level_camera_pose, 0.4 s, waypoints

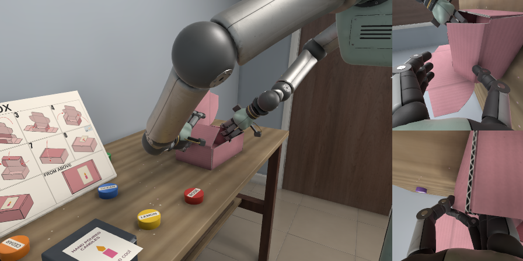R 123 357 1116, -62 65 43, -41 19 -89, 4, tips 0 -12 144, 23 17 143, 0 9 146, -23 -19 135. L -9 291 912, 39 16 91, -23 97 -7, 78, tips 0 39 146, 23 -57 147, 0 -57 147, -23 -57 147. Base. Camera 423, 0 30 95, 100 -2 0
R531589529438565543459519411004t500500500i500500500m500500500r500500500 L498573478539516591477597493078t500500500i500500500m500500500r500500500 B500500500

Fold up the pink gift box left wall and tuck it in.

R531593528438567542461520410000t500526485i500498499m500483493r500506504 L497577477538513592479598495083t500517499i500512500m500512500r500512500
